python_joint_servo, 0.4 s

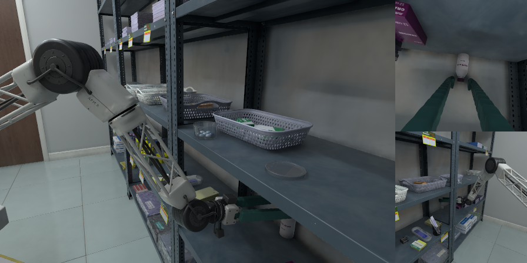R joints -15 58 91 -38 -52 19, 1245 525 133, 69 69 -21, -71 71 0, 58. Torso joints 192. Camera 1171 -335 644, -30 91 -27, 95 32 1
arm.servo_j([-0.262, 1.014, 1.580, -0.670, -0.902, 0.333])
arm.gripper.move(0.058)
torso.move(0.192)

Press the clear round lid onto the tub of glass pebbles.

arm.servo_j([-0.258, 1.009, 1.596, -0.668, -0.912, 0.326])
